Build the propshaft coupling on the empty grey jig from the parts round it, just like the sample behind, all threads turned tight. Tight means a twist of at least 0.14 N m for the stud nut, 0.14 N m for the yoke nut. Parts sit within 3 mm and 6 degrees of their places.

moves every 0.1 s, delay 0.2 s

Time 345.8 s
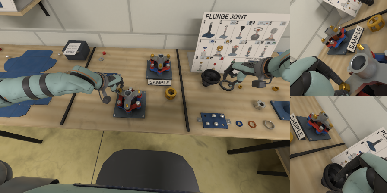C559 R585595324500600500472500596012t512522605i513557605m506536562e631528243 L470612327502600505444505417002t511470603i513448605m506463554e384564285

L505498496499520500500i510541470m500499499
L504498496500515500500
L504498496500506499500
hold
hold
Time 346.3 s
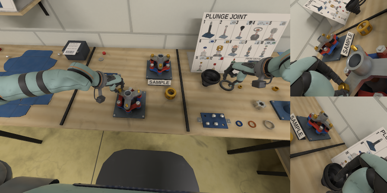C559 R585595324500600500472500596012t512522605i513557605m506536562e631528243 L470612327503600504430505429003t512470603i513448605m506463553e383561283

L502498498t506468482i507534480
L500497500t502488496i502513496
L500497500t499500500i500499500
L501497500500501500500t499501500i500498500
Lt499501499i500498500
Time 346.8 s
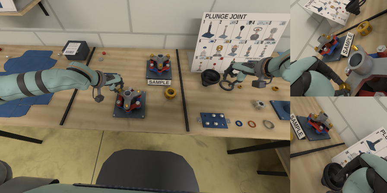C559 R585595324500600500472500596012t512522605i513557605m506536562e631528243 L469612328503600504430505429005t513472604i513447605m506463553e382561283

L500499499t499501499i500498500
Lt500505499i500495500m500500502
Lt500507500m500501505
Li500497500
L499498500500501500500t500503501m499500505
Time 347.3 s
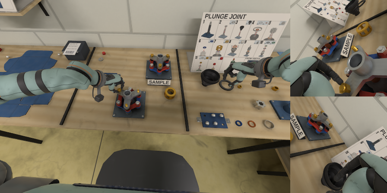C559 R585595324500600500472500596012t512522605i513557605m506536562e630528243 L469612328503600504429505429013t512478603i513442605m506463555e382561284

L499499501500503500500m499500505
L499499501500503500500
Lm500500502
L499499499m500500502
hold
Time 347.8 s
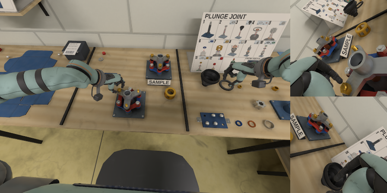C559 R585595324500600500472500596012t512522605i513557605m506536562e630528243 L469612328504600503427505432016t512481604i513441605m505464561e382560284

hold
Lt501495500i500504500
hold
Li500504500
Lt500496500i500505500
Lt500496500
Li500505500
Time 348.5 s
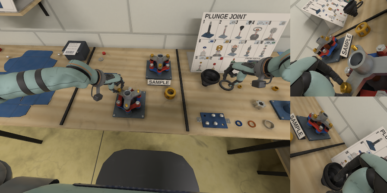C559 R585595324500600500472500596012t512522605i513557605m506536562e630528243 L469612328504600503427505432009t513476604i513445605m505464562e382560284

Lt500501500i500505500
Lt500493498i501507498
Lt503473489i505525488m500500498
Lt506458475i509537473m500500497
L501498498t508455469i510540468
L504498493t512461472i511540467m500500497
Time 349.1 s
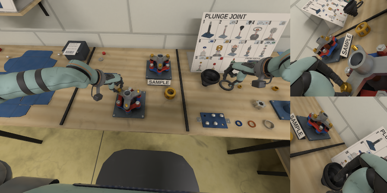C559 R585595324500600500472500596012t512522605i513557605m506536562e630528243 L468612329503600504427505432000t509468603i513451604m505464561e382560283

L504498488t509479484i509536471
L503497486m500500498
L501498487m500500498
Lt510480484m500500498
L496499498t509482486i504516486m500500498
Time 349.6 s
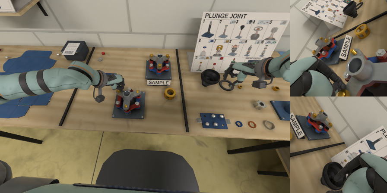C559 R585595324499600500473500596012t512522605i513557605m506536562e630527242 L471612326503600503427505432000t509449594i517472594m505461558e382561284

Lt508485489i500502501m500500498e501497502
Lt502524513i493469522m500504505
Lt501524513i495473520
hold
Lt502518508m500501501
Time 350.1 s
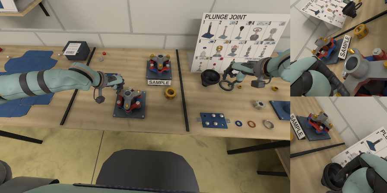C559 R585595325500600500472500596012t512522605i513557605m506536562e630528243 L471612326504600503427505432000t510451597i517472598m505462562e383560284

Lt503515506i499490504
Lt503514506
L498499500t503513506
L498499500500500500500t504512506i498493503
Lt504509506
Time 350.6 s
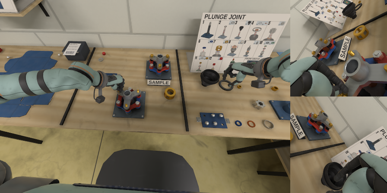C559 R585595325500600500472500596012t512522605i513557605m506536562e630528244 L471611327504600504427505432000t509454599i516465602m505463562e382560285

Lt505505503i500499500
Lt507487493i504518488m500500498
L497500499t506498500i501506497
L498497499t505506503i499495502
L499493499t504520506i497479506m500501500
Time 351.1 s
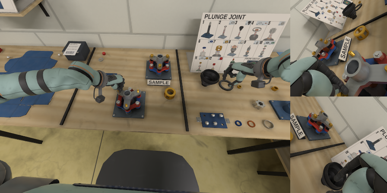C559 R585595325500600500472500596012t512522605i513557605m506536562e630528244 L471611327504600504427505432000t508453599i516470600m505462562e382560285

L499492499t505527505i497474504
L499493499500499500500i497474504m500501501
L496496501500497500500
L493499503500496500500
L492501504500495500500
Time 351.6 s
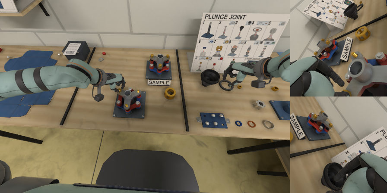C559 R585595325500600500472500596012t512522605i513557605m506536562e630528243 L470609327504600504428505430012t512478605i513443605m505463562e382558285

L493501504500495500500
L496500502500497500500
hold
hold
L501504498
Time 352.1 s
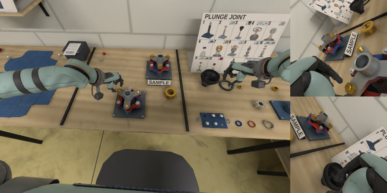C559 R585595325500600500472500596012t512522605i513557605m506536562e630528243 L468609329503600504433505426016t513481605i513440605m505464562e382558284

L502508497500499500500
L502506498
hold
hold
hold
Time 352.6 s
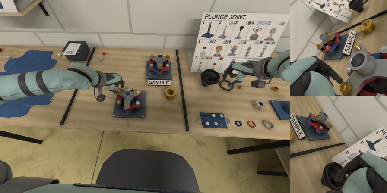C559 R585595325500600500472500596012t512522605i513557605m506536562e630528243 L469612328503600504434505425016t513481605i513440605m505464562e382561284

Lt500494500i500505500
hold
Lt500494500i500505500
Lt500495500i500505500
Lt500495500i500505500
Lt499500500i500505500
Lt500498499i500502499
